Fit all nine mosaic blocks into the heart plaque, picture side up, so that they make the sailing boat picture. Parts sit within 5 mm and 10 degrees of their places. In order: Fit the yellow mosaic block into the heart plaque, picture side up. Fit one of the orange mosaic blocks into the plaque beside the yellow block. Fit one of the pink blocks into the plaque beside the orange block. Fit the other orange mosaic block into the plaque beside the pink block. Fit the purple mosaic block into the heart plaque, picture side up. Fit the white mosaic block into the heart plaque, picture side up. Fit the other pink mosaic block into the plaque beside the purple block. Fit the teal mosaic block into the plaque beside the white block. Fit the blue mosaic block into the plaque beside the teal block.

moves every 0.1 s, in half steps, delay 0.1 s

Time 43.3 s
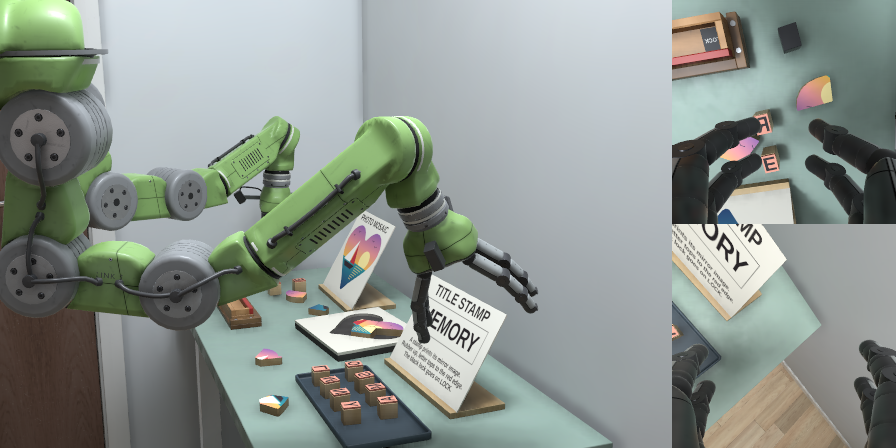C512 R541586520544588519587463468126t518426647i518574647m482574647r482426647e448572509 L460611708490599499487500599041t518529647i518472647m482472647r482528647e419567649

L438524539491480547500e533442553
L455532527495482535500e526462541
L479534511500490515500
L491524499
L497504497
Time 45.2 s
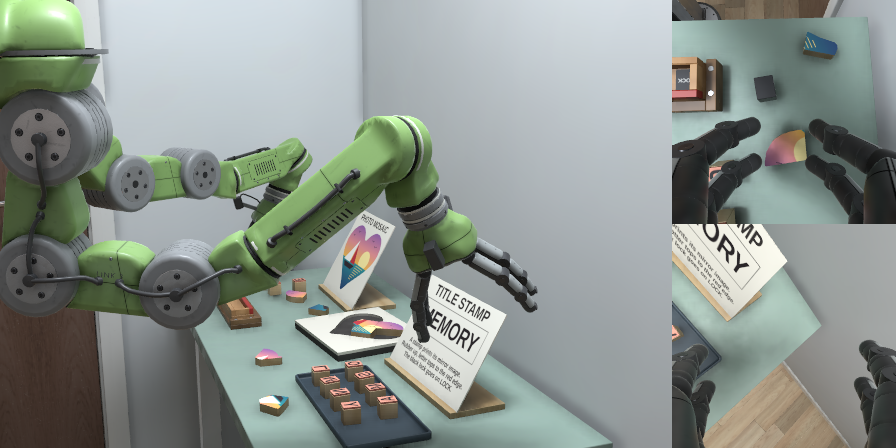C512 R541586521544588519587463468126t518426647i518574647m482574647r482426647e448572509 L449619715464593491475500597041t518529647i518472647m482472647r482528647e425559659

L496528502500498500500
L498520501
L499510498
hold
hold
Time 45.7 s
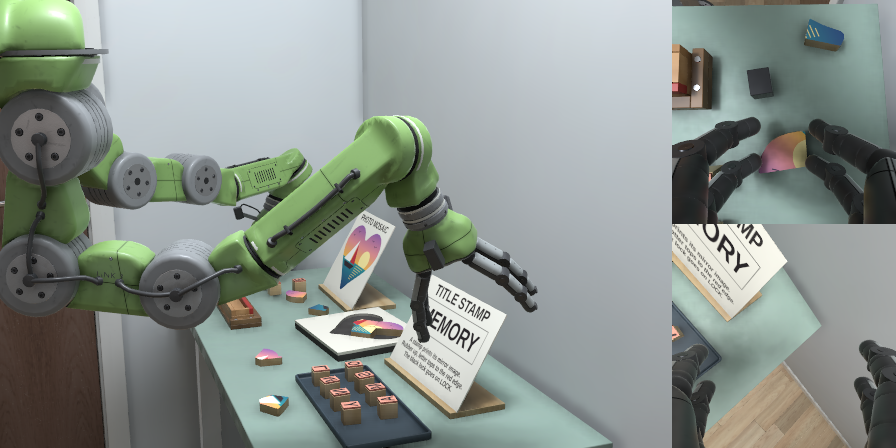C512 R541586521544588519587463468126t518426647i518574647m482574647r482426647e448572509 L449625715463593490474500597041t518529647i518472647m482472647r482528647e425562659

Lm500507500r500493500
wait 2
Lm500504499r500495499
Lm500507498r500492498
Lm500509497r500489497
Lm500511496r500486496
Lm500514496r500483495
Lm500516495r500481494
hold
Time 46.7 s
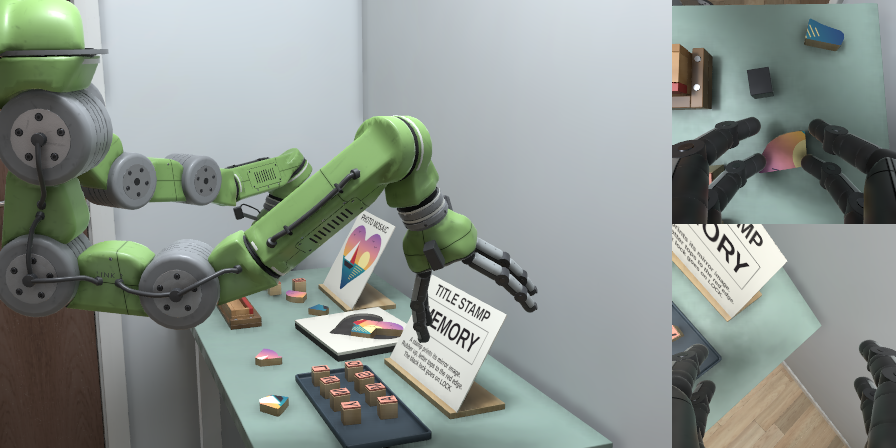C512 R541586521544588519587463468126t518426647i518574647m482574647r482426647e448572509 L449625715464593491474500597041t518529647i518472647m482476647r482524647e425562659

hold
L497496499
L497494499
L497488499
L500480496
L510462494502494495500
L523446488502484490500
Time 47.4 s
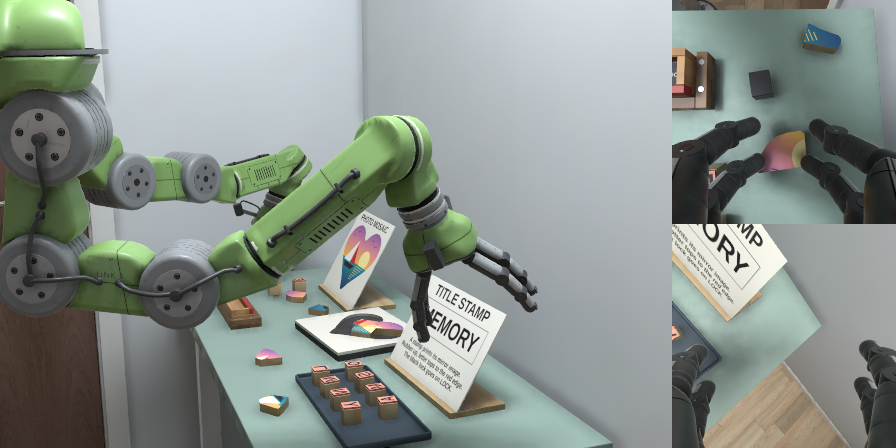C512 R541586521544588519587463468126t518426647i518574647m482574647r482426647e448572509 L449622715464593490474500597041t518529647i518472647m482475647r482524647e425561659

L549446477508468482500
L572460465513454473500e505502485
L581476449514442472500e502520469
L578486433516436476500e499536455
L568496420516434480500e498546442
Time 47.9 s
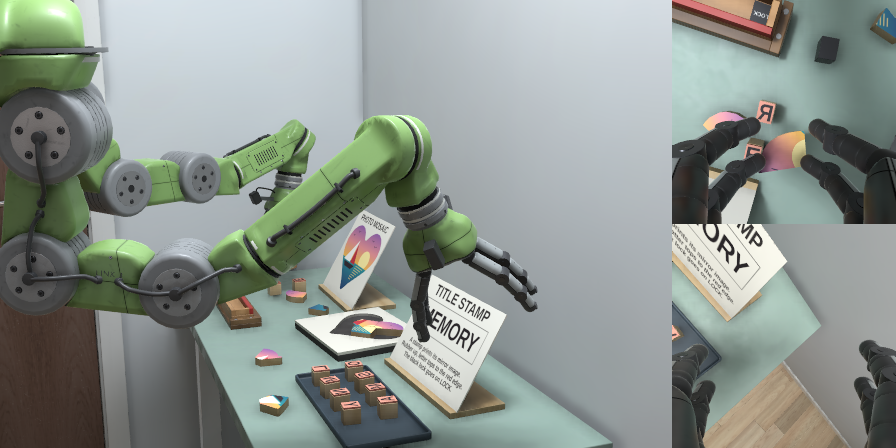C512 R541586521544588519587463468126t518426647i518574647m482574647r482426647e448572509 L468612705489599492435499576041t518529647i518472647m482475647r482524647e425563652

L563498411514432486500e497546436
L555502403513432490500e498542434
L552502400510434494500
L553502400507440495500
L557502398499448498500e521512457
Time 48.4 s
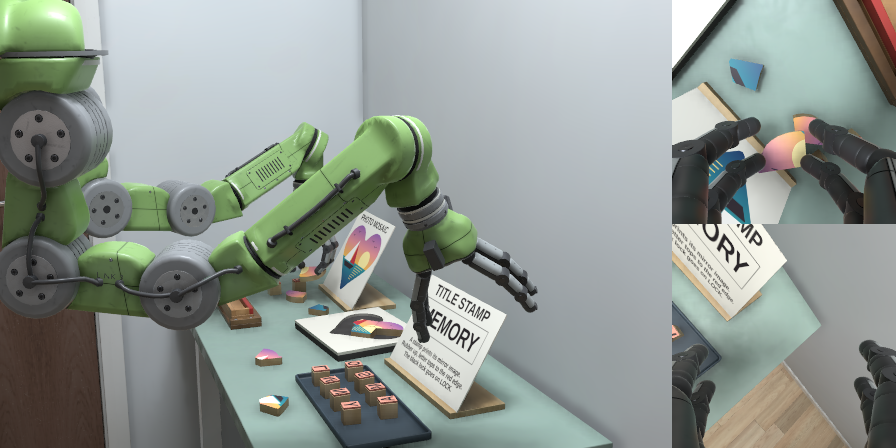C512 R541586520544588519587463468126t518426647i518574647m482574647r482426647e448572509 L483612683500600501405500531041t518529647i518472647m482475647r482524647e425572638

L559502397492458501500
L560498399484472502500
L559496404475490502500
L558492406468502500500
L556492405468512500500
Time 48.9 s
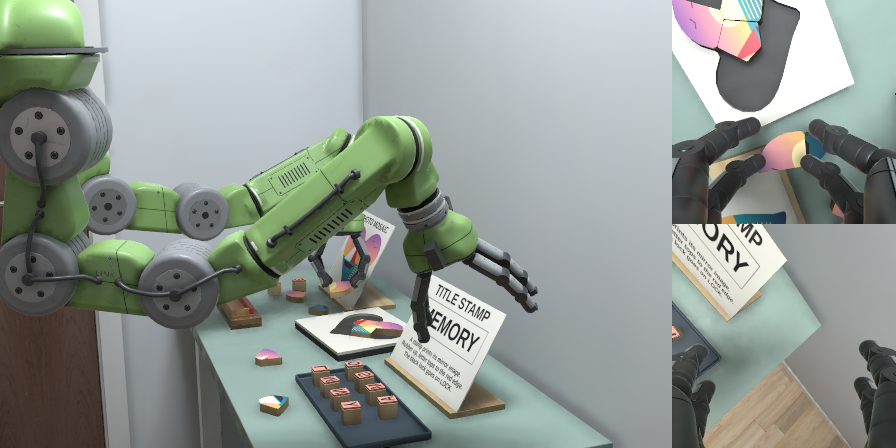C512 R541586520544588519587463468126t518426647i518574647m482574647r482426647e447571509 L499613656498599488400499505041t518529647i518472647m482475647r482524647e433572630

L553492404470520502500
L548494402475528502500
L545496399481534501500
L537502402487534501500
L530510412492532501500
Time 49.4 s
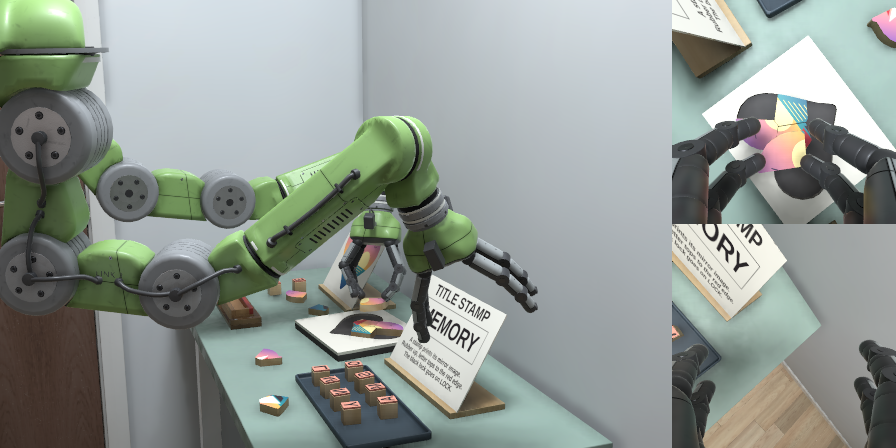C512 R541586520544588519587463468126t518426647i518574647m482574647r482426647e447571509 L513612629490594467404499528041t518529647i518472647m482475647r482524647e446566626

L520522438494524500500
L509528464496514500500
L501520487
hold
hold
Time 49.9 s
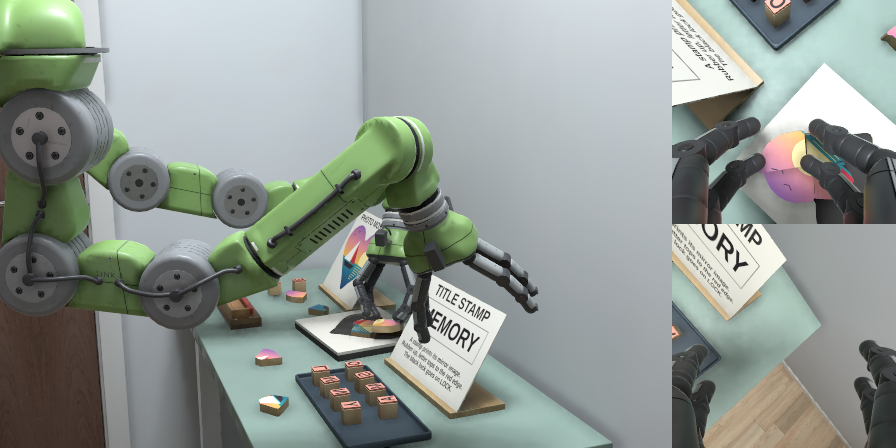C512 R541586520544588519587463468126t518426647i518574647m482574647r482426647e447571509 L517617617484593466409500542041t518529647i518472647m482475647r482524647e452564620

hold
hold
hold
L497498503
hold
hold
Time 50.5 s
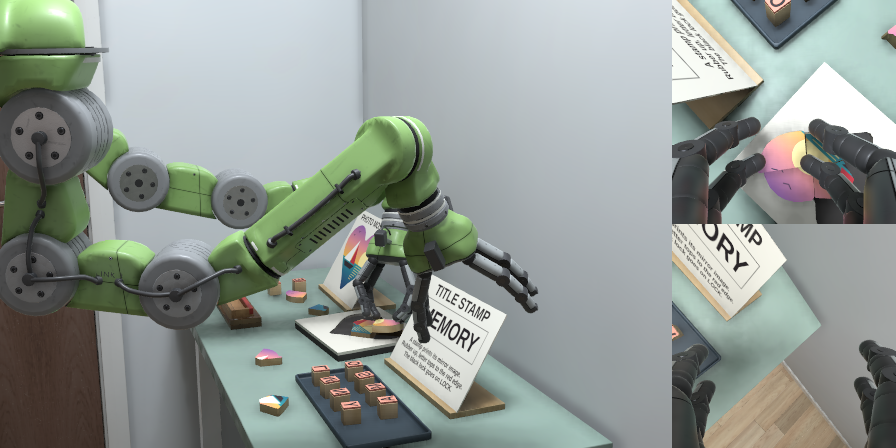C512 R541586520544588519587463468126t518426647i518574647m482574647r482426647e447571509 L517617617484593466409500542041t518529647i518472647m482475647r482524647e452565620

L496498502
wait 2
L496502502494500502500
L497504503489500505500
L497508503491500504500
L497510503
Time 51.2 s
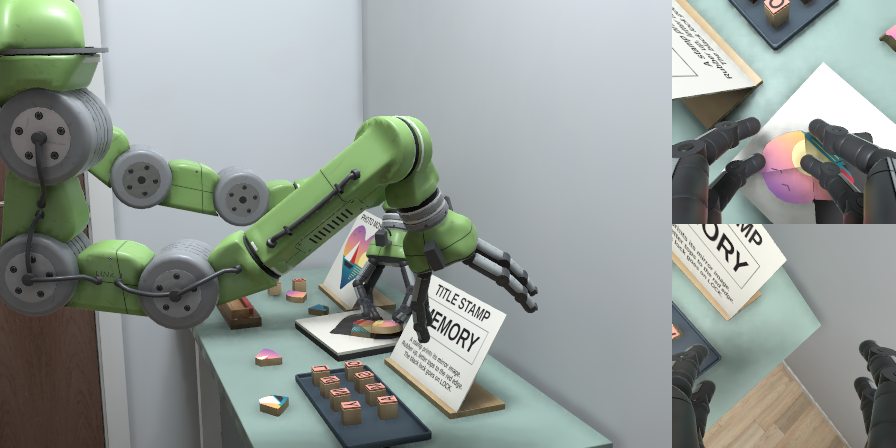C512 R541586520544588519587463468126t518426647i518574647m482574647r482426647e447571509 L517618617482591462409500542041t518529647i518472647m482475647r482524647e453563622

L495508504
L496504506
L497504503
L496504502
hold
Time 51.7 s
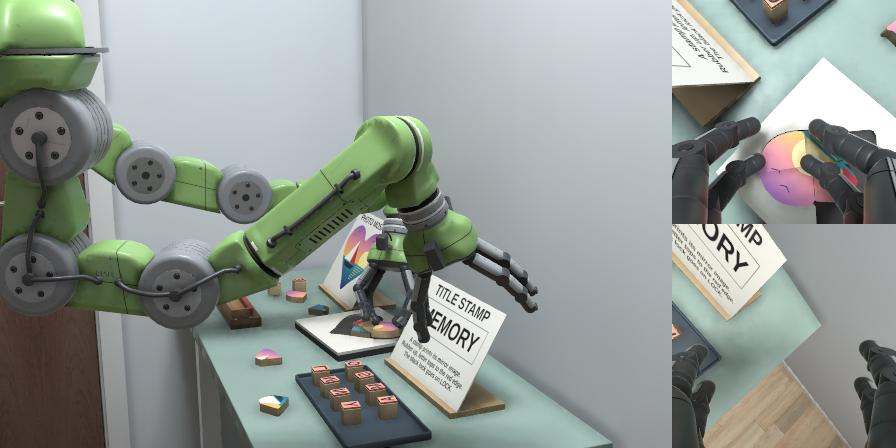C512 R541586520544588519587463468126t518426647i518574647m482574647r482426647e447571509 L517620619482590461409500542041t518529647i518472647m482475647r482524647e454563623

L496502500
L497500499
hold
hold
hold
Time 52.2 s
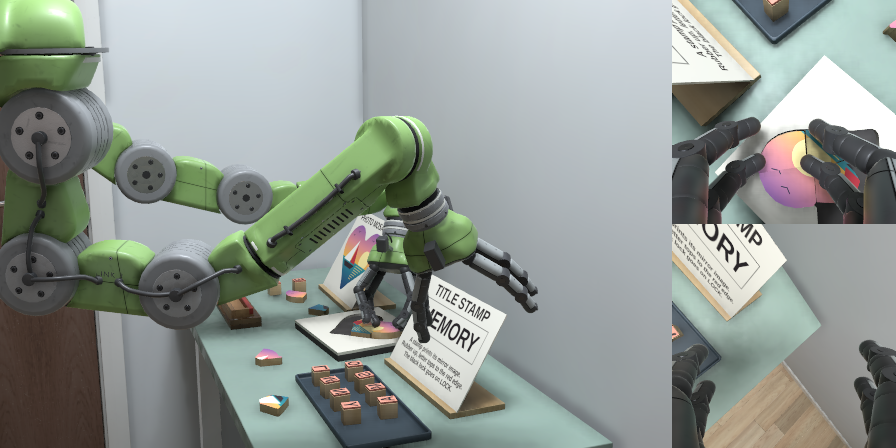C512 R541586520544588519587463468126t518426647i518574647m482574647r482426647e447571509 L517621619482590461409500542041t518529647i518472647m482475647r482524647e454563623

hold
Lm500498500r500505500
Lm500496500r500508500
Lm500495500r500510500
Lm500496500r500506500
Lm500499500r500499500
Lm500501499
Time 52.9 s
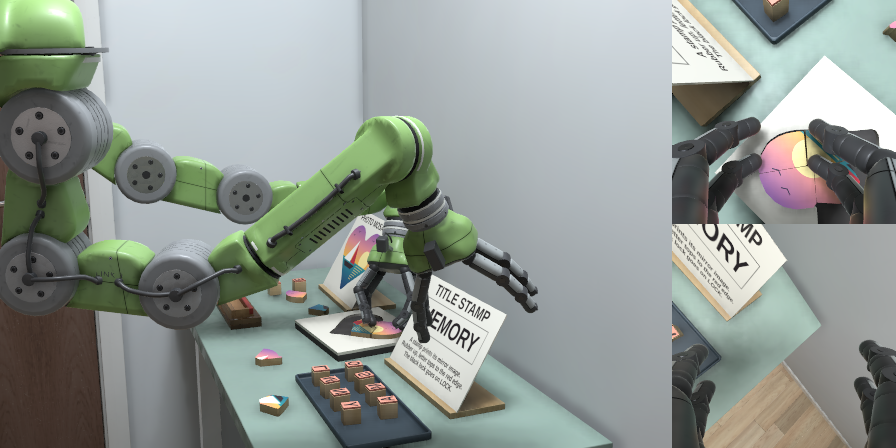C512 R541586520544588519587463468126t518426647i518574647m482574647r482426647e447571509 L517621619482590461409500542041t518529647i518472647m482472647r482530647e454563623

Lr500496499
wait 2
L494466500500494500500t500497499i500504499m500504499r500496499
L491436504500484500500t500487497i500518495m500518495r500482495
L484424509504462498500t500497499i500505499m500505499r500495499
L470432512504438500500t500488496i500518494m500517494r500482494
L452462505504424500500t500505502i500492503m500491503r500509503
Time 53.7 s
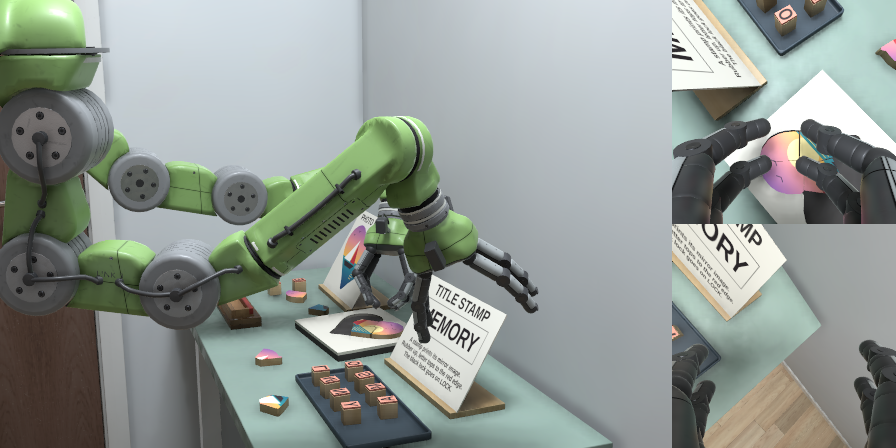C512 R541586520544588519587463468126t518426647i518574647m482574647r482426647e447571509 L516609620491591460403500523023t518521645i518482644m482483644r482518644e446566623

L437494494503420501500t500505502
L419516482498428501500
L405520475496438500500
L396512468494452500500i500498500
L390502466494462500500
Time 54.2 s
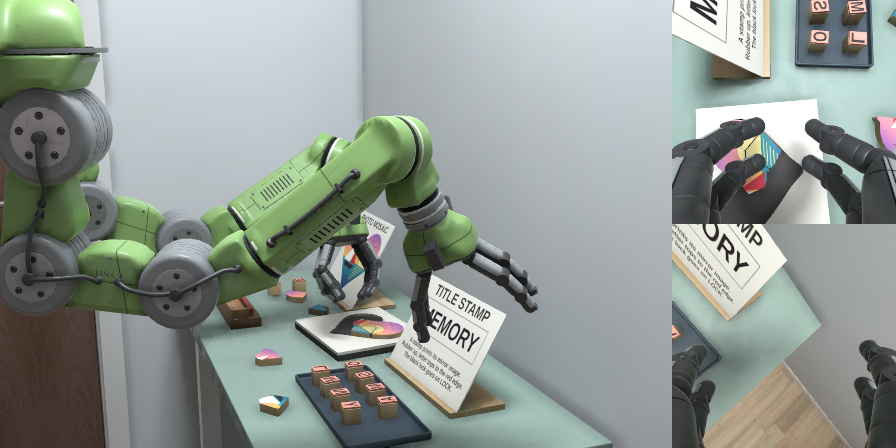C512 R541586520544588519587463468126t518426647i518574647m482574647r482426647e448571509 L500608617516591462407501464034t518525646i518475647m482475647r482525647e424585618

L389502457496472502500
L394510449501482502500
L411526442504492505500
L430542441508502508500
L456550456506504508500
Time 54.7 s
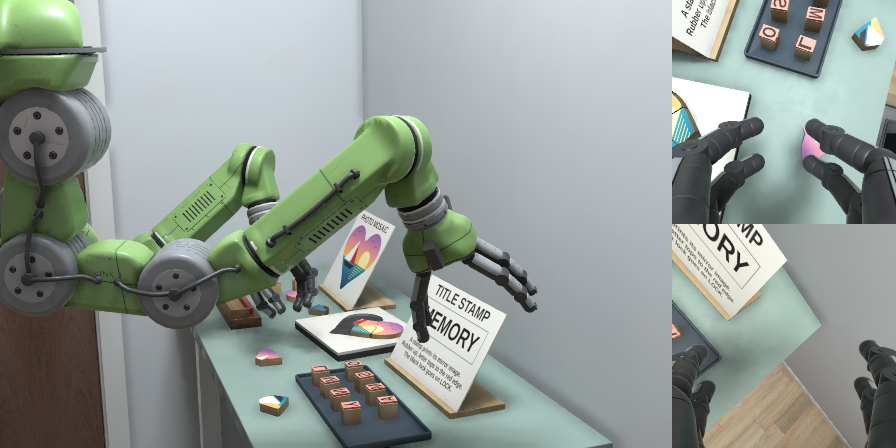C512 R541586520544588519587463468126t518426647i518574647m482574647r482426647e448571509 L471612603524591467417501444035t518526646i518474647m482475647r482526647e392596606

L477546475504504505500
L489528489
hold
hold
Le490470498
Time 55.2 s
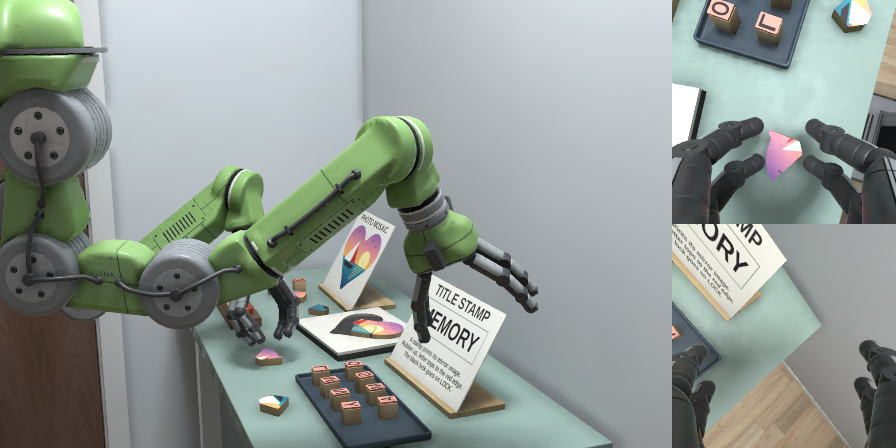C512 R541586520544588519587463468126t518426647i518574647m482574647r482426647e448571509 L467619598521593469416500446035t518526646i518474647m482475647r482526647e388600604

hold
hold
L498514501
L497528499500498500500
L497526499
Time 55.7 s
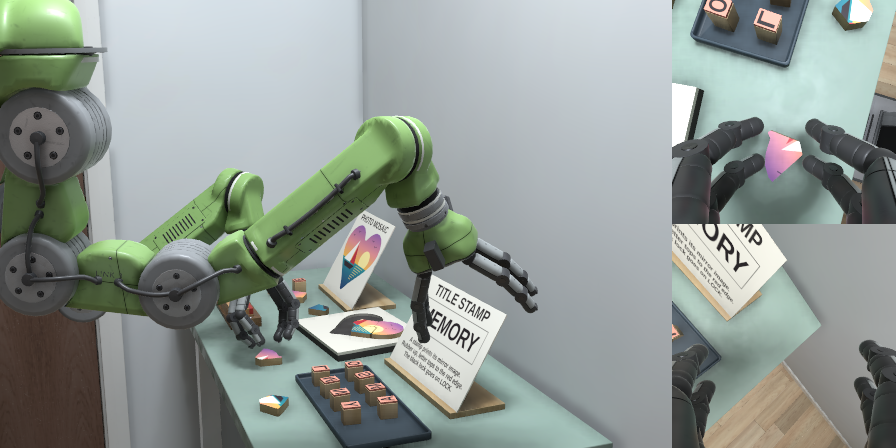C512 R541586520544588519587463468126t518426647i518574647m482574647r482426647e448571509 L466622598520593469416500446035t518526646i518474647m482475647r482526647e388600604

L498518501
L498510501
hold
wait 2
Lm500507500r500492500
hold
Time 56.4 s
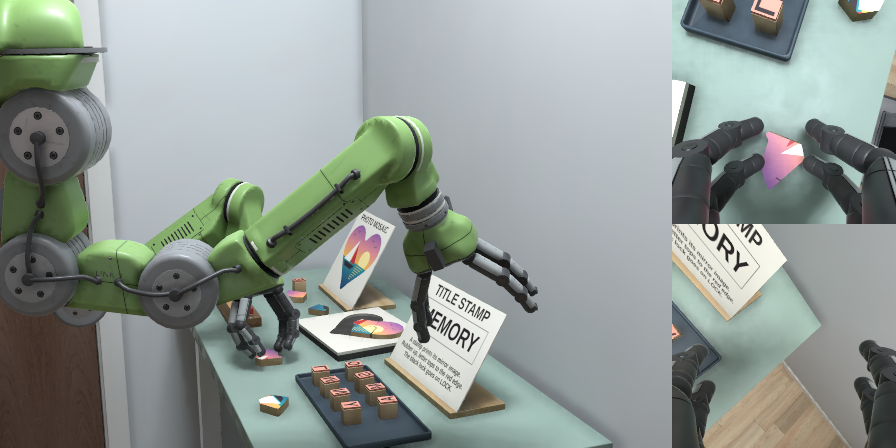C512 R541586520544588519587463468126t518426647i518574647m482574647r482426647e448571509 L466625598521593469417500445035t518526646i518474647m482475647r482526647e386602604

hold
Lm500505499r500495499
Lm500508498r500492498
Lm500511497r500489497
Lm500514496r500487496
Lm500517495r500484495
Lr500482494
Lm500518494r500481493
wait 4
L498498501
L498496501
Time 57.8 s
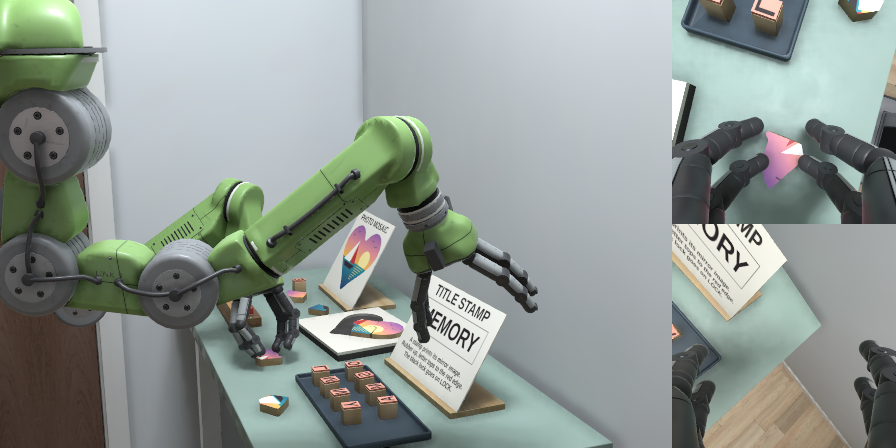C512 R541586520544588519587463468126t518426647i518574647m482574647r482426647e448571509 L466625598521593469417500445035t518526646i518474647m482479648r482521648e386602604

L497490499
L500480500
L508460503497500499500
L518442508
L548438517495502498500
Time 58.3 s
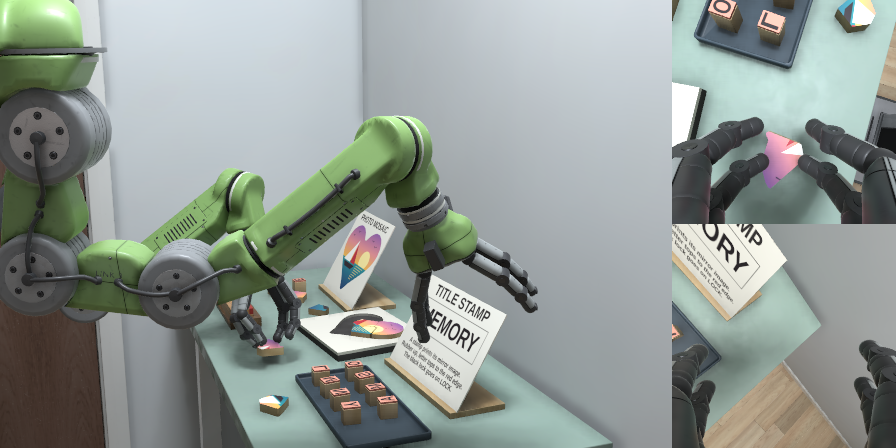C512 R541586520544588519587463468126t518426647i518574647m482574647r482426647e448571509 L468617599521592468417500445035t518526646i518474647m482479648r482521648e391599605

L577444529491504495500
L596458542493504494500
L601474549
L599488556500502500500
L595494562504506500500
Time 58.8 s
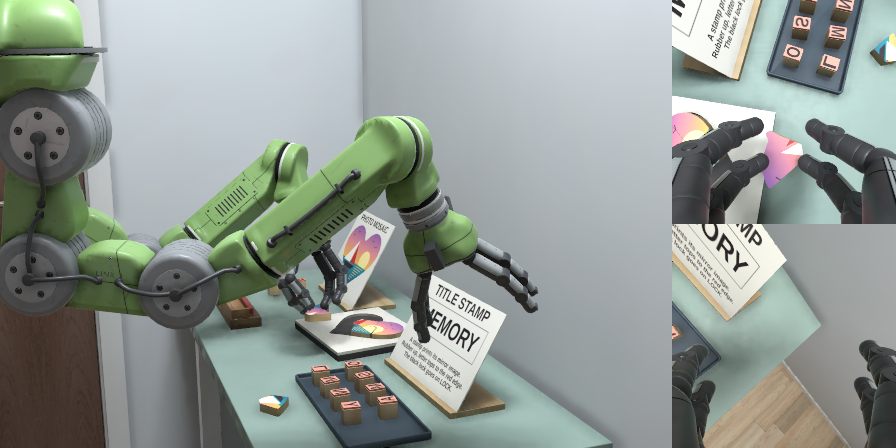C512 R541586520544588519587463468126t518426647i518574647m482574647r482426647e448571509 L490608608522590463415499447035t518526646i518474647m482479648r482521648e410591611

L588494570506518500500
L577492574507534501500
L558492578509552501500
L541496576508564499500
L521516571504564498500
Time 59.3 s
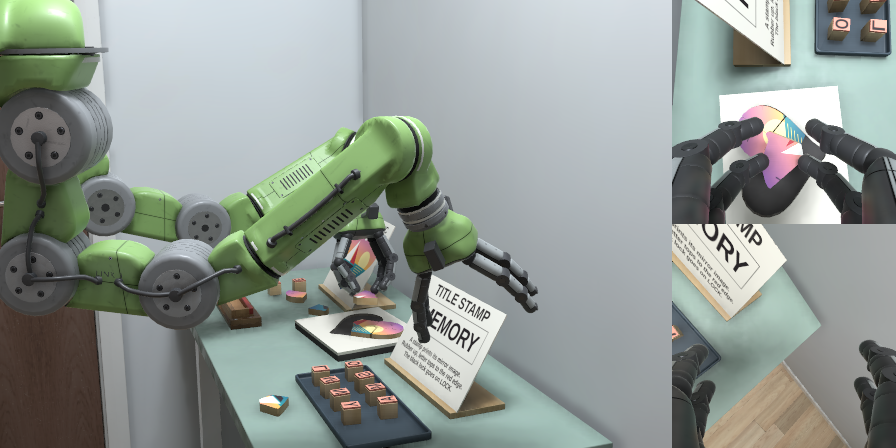C512 R541586520544588519587463468126t518426647i518574647m482574647r482426647e447571509 L510607627508593463403499476035t518526646i518474647m482479648r482521648e435576623

L506538562501554497500
L498550542501536497500
L498546520501518497500
L496526506
L496508500
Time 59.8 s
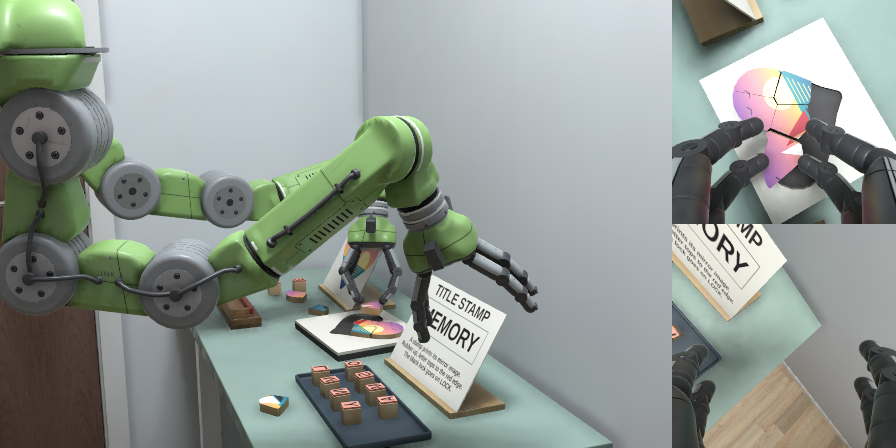C512 R541586520544588519587463468126t518426647i518574647m482574647r482426647e447571509 L512617639496593463401499511035t518526646i518474647m482479648r482521648e444566631

Le502480499
hold
Le504480500
Le504482500
Le504482500
hold
L497502499
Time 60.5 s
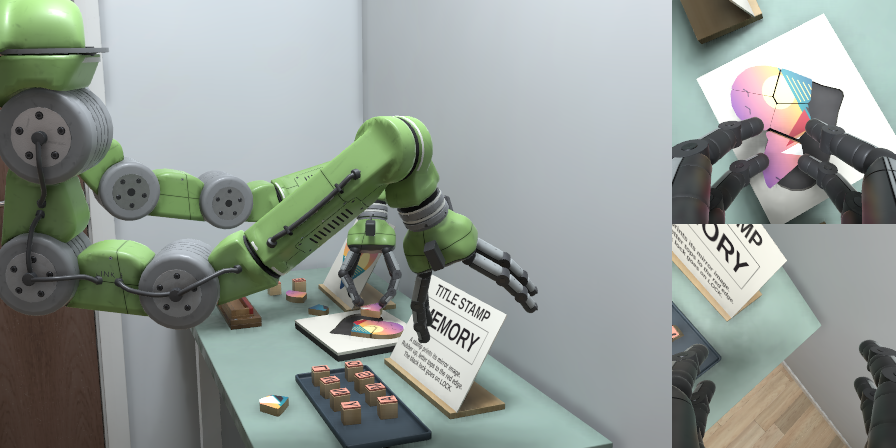C512 R541586520544588519587463468126t518426647i518574647m482574647r482426647e447571509 L512617639496593463401500510035t518526646i518474647m482479648r482521648e444567630

L498504501
L498508501
L498510501
L495510498
L493506499
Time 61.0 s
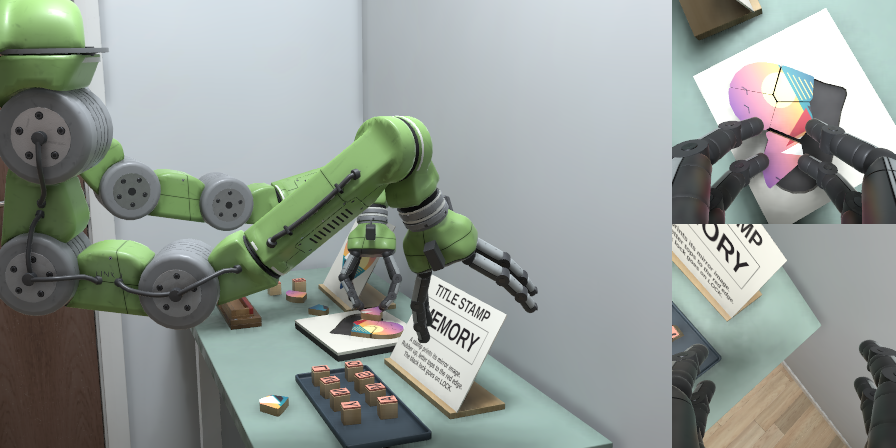C512 R541586520544588519587463468126t518426647i518574647m482574647r482426647e447571509 L512619639496593463401500510035t518526646i518474647m482479648r482521648e444568631

L493504499
L496504500
L499504498
L502504495
L502502495
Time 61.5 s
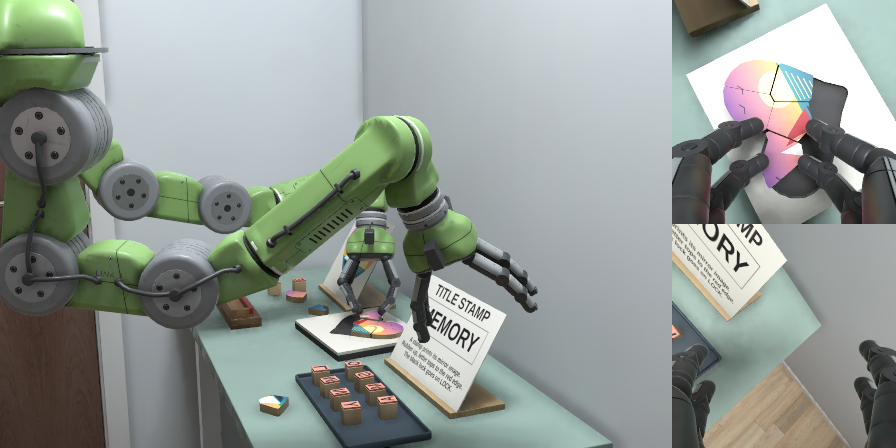C512 R541586520544588519587463468126t518426647i518574647m482574647r482426647e447571509 L511621639496593463401500510035t518526646i518474647m482479648r482521648e443569630

L499500498
hold
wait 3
L497498497
hold
hold
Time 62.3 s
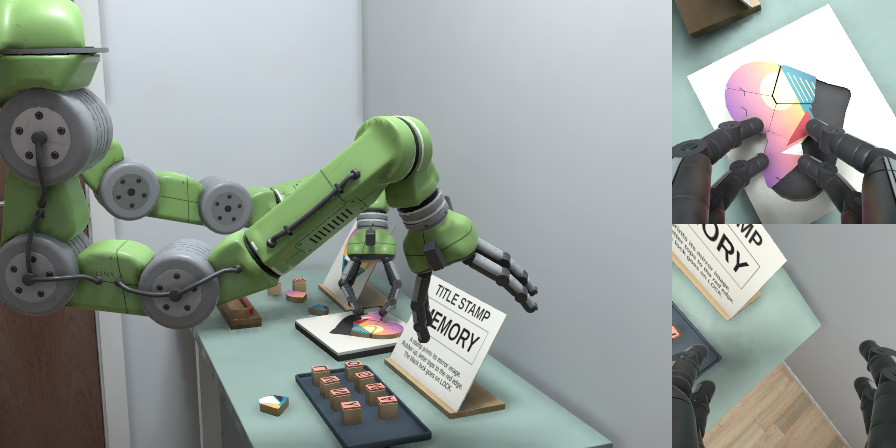C512 R541586520544588519587463468126t518426647i518574647m482574647r482426647e447571509 L512622638496593463401500510035t518526646i518474647m482479648r482521648e443569630

hold
Lm500494500r500506500
Lm500491500r500509500
Lm500488500r500512500
Lm500494500r500506500
Lm500501499r500499499
Lm500504499r500496499
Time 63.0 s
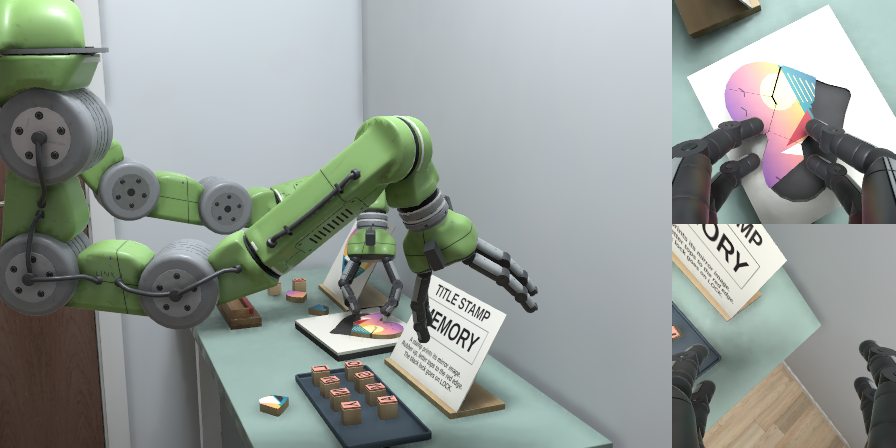C512 R541586520544588519587463468126t518426647i518574647m482574647r482426647e447571509 L512622638496593463401500510035t518526646i518474647m482469648r482531647e443569630

Lm500504499
Lr500498500
hold
hold
L497470493500498500500t500498499i500503499m500503499r500497499
L496442480498492501500t500493498i500511497m500510497r500490497
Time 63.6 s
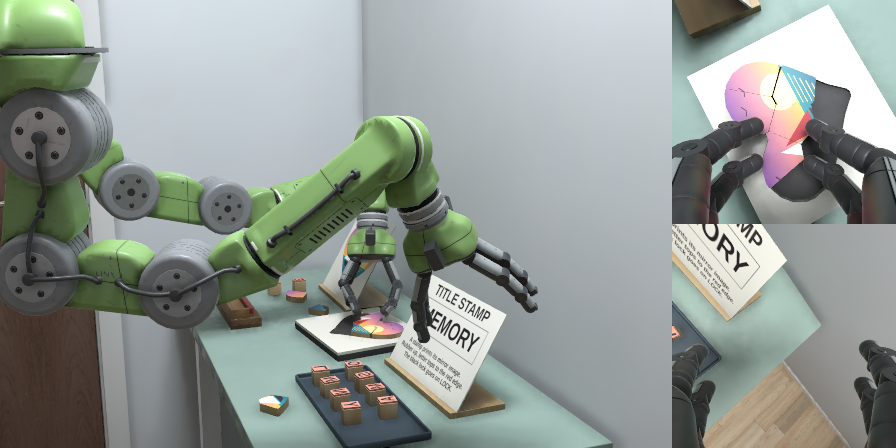C512 R541586520544588519587463468126t518426647i518574647m482574647r482426647e447571509 L512621638496593463401500510035t518526646i518474647m482474647r482526647e443569630

L492434449496480500500t500498499i500504499m500504499r500496499
L482448416494468500500t500501501i500498501m500499501r500501501
Re503502501 L472470397494468500500e454538452
L463488392492472501500e448546448
L455500391494478500500e444552450
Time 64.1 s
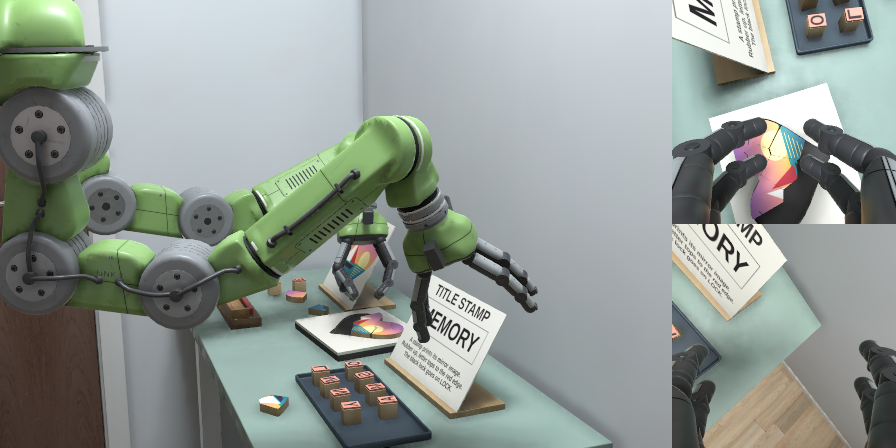C512 R541586520544588519587463468126t518426647i518574647m482574647r482426647e448571509 L508608619505592460401500488032t518524646i518476647m482476646r482524646e436573622

L450506391494484500500r500501500e441552451
L446504392496488500500e444546454
Re498492501 L443498394496494500500
L438492394
L435488397496504502500
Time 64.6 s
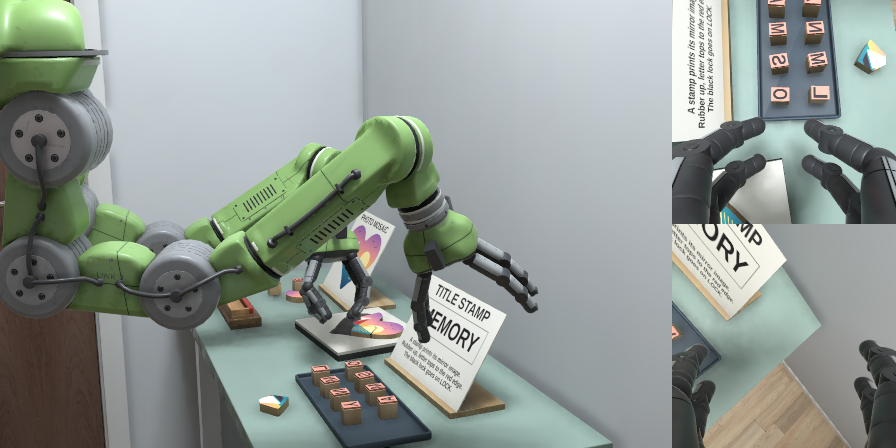C512 R541586520544588519587463468126t518426647i518574647m482574647r482426647e448572509 L495608591511590458403501476033t518524647i518476647m482476647r482525647e421586609

L433490398498508501500
L436492399501514502500
L437500396503520503500e472504468
L441512399503526503500e477504471
L449534409505530502500e483508475
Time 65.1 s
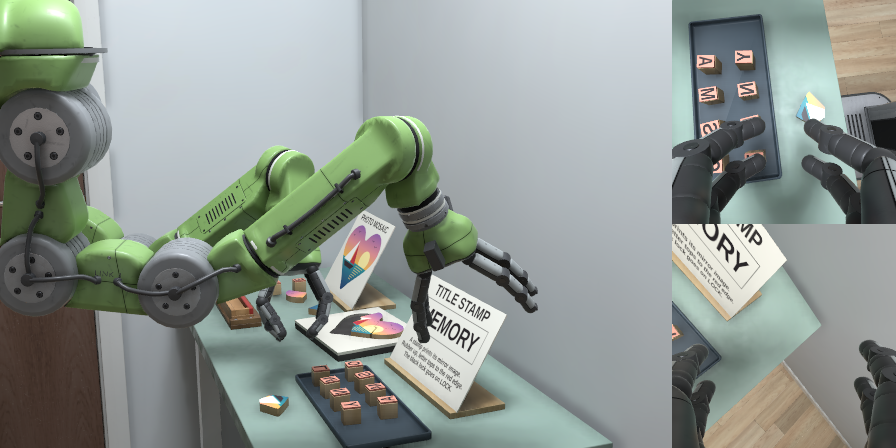C512 R541586520544588519587463468126t518426647i518574647m482574647r482426647e447571509 L478607563505591459401500487033t518524647i518476647m482476647r482525647e410589600

L459550424507530501500
L473552451506522500500
L486544476502512499500
L495526493500506500500
L498508501
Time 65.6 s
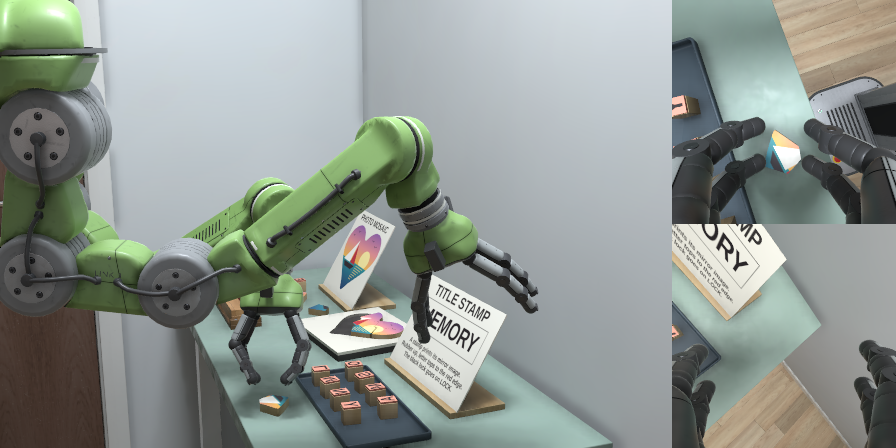C512 R541586520544588519587463468126t518426647i518574647m482574647r482426647e447571509 L471619549497593463400500507033t518524647i518476647m482476647r482525647e406593595

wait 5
L499500503
hold
hold
hold
L497514499
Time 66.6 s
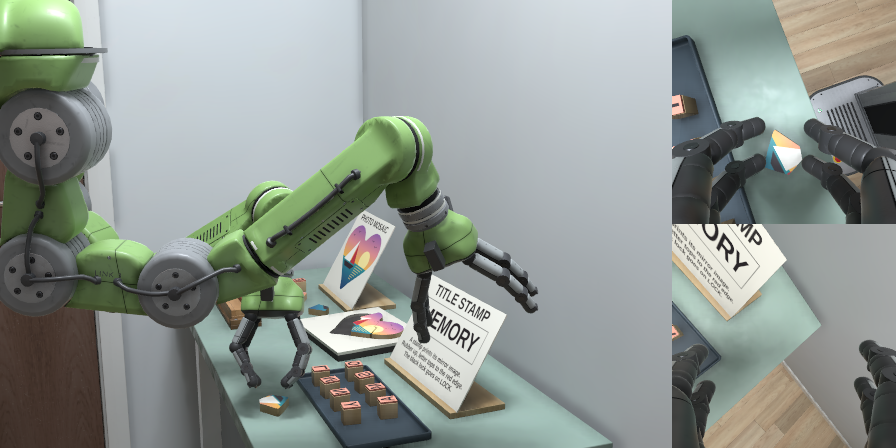C512 R541586520544588519587463468126t518426647i518574647m482574647r482426647e447571509 L471620549497593463400499507033t518524647i518476647m482476647r482525647e406593595

L497526499
L498526501
L498518501499500498500
L498510501
hold
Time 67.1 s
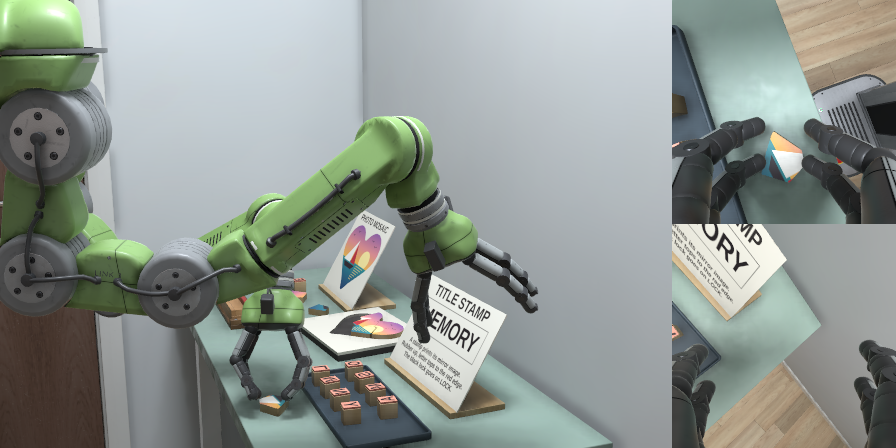C512 R541586520544588519587463468126t518426647i518574647m482574647r482426647e447571509 L471625549497593463400500507033t518524647i518476647m482476647r482525647e405596596

hold
hold
Lm500506500r500493500
hold
hold
Lm500505500r500494500
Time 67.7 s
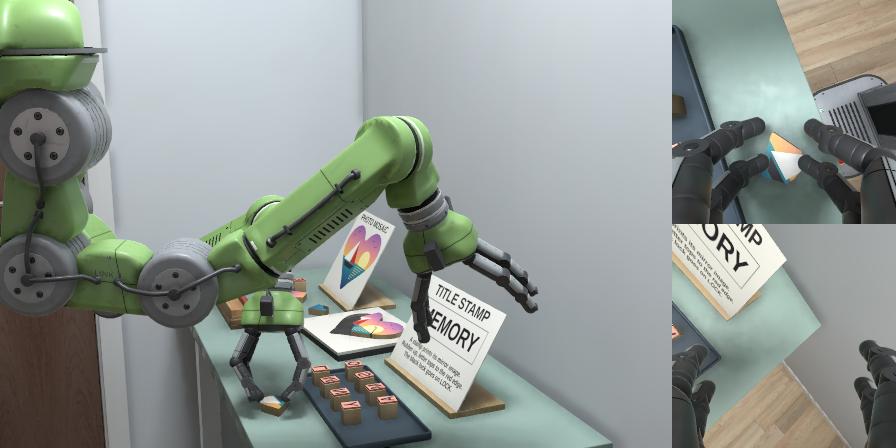C512 R541586520544588519587463468126t518426647i518574647m482574647r482426647e447571509 L471625549497593463400500507033t518524647i518476647m482479647r482521647e405596596

Lm500508499r500491499
Lm500511499r500489498
Lm500513497r500486496
Lm500515495r500484494
Lm500516494
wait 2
L496500502
hold
L498498501
L498496501
L498490501
L500482500
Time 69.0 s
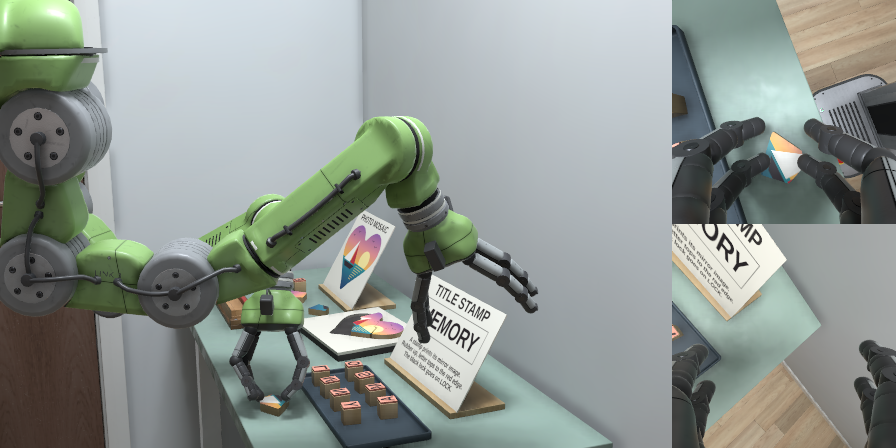C512 R541586520544588519587463468126t518426647i518574647m482574647r482426647e447571509 L471625549497593463400500507033t518524647i518476647m482480648r482521648e405596596

L511460500
L529438501498498501500
L559426501496494500500
L587430501494492500500
L607438501493492499500
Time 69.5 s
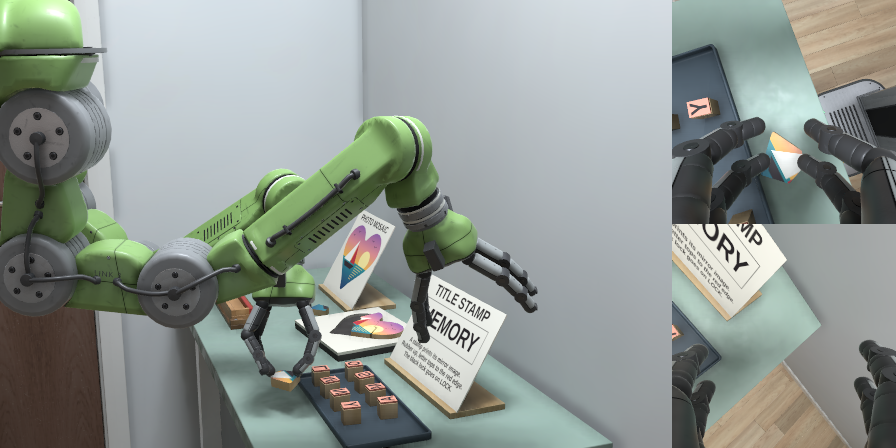C512 R541586520544588519587463468126t518426647i518574647m482574647r482426647e447571509 L478613549498592461400500505033t518524647i518476647m482480648r482521648e413590594

L613450507493490499500
L610460525495486498500
L599472550497484499500
L566494581504484498500
L529514605508484499500
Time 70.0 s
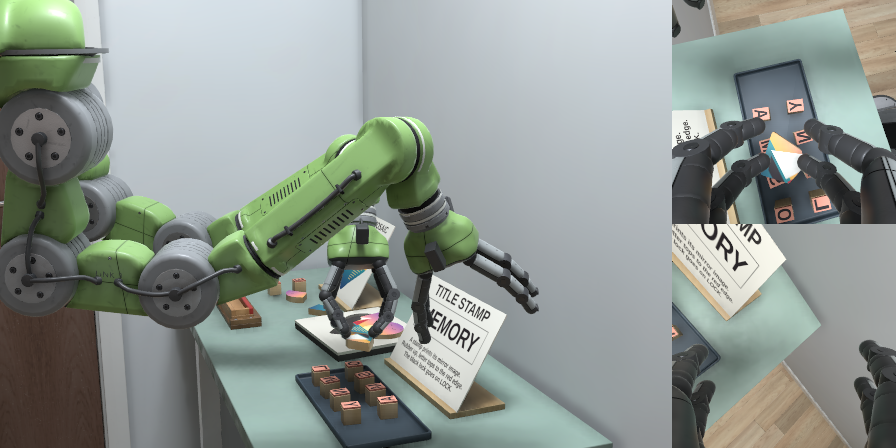C512 R541586520544588519587463468126t518426647i518574647m482574647r482426647e447571509 L507601554501590457400499495033t518524647i518476647m482480648r482521648e437577593

L498528616513488499500
L485530619515494500500
L487528618515510500500
L497522618515524500500
L509514615517538499500
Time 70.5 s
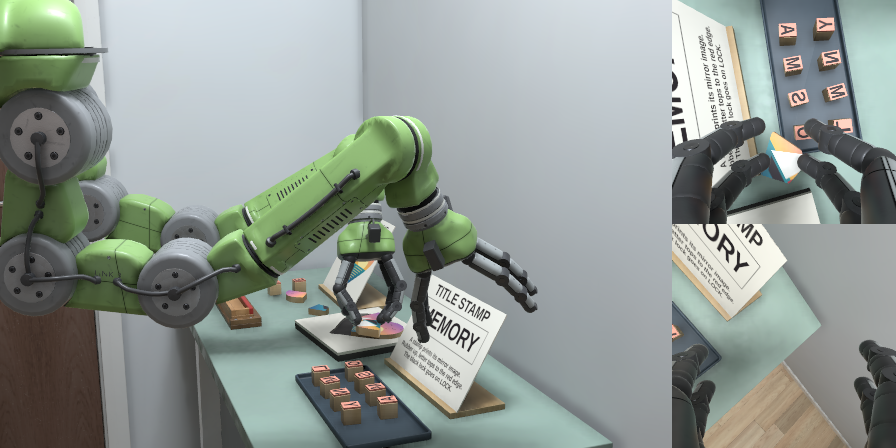C512 R541586520544588519587463468126t518426647i518574647m482574647r482426647e447571509 L509607584504594467401500490033t518524647i518476647m482480648r482521648e435577604

L518506612517550499500
L524498605514560498500
L529492601514566496500
Re503502501 L531488595513574495500e547426530
L528488588510580494500
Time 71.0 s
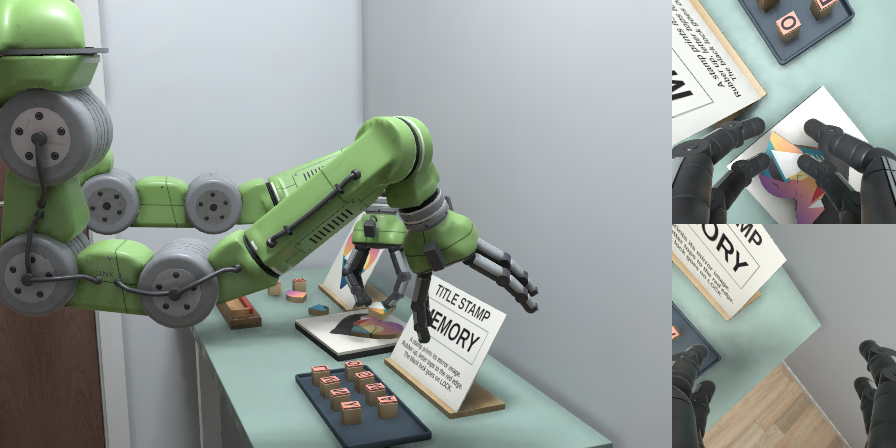C512 R541586520544588519587463468126t518426647i518574647m482574647r482426647e447571509 L514609613492598480407500536033t518524647i518476647m482480648r482521648e444563613

L521490580506586493500
L511494573504588494500
L503494564503592497500e523470519
L494498554500594500500e517486515
L485500543500596504500e508498508
